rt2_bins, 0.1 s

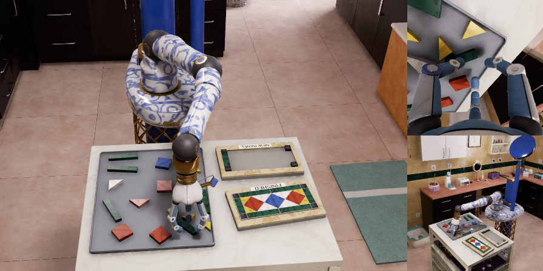R 722 77 868, 23 1 -97, 97 -5 23, 43, tips 0 -30 147, 25 15 147, -25 15 147. Base. Camera 1767 32 2001, -79 6 -61, 7 100 1

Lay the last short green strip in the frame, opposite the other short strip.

0 125 128 127 131 139 97 179 128 129 128 128 128 128 128 128 128 128 128 128
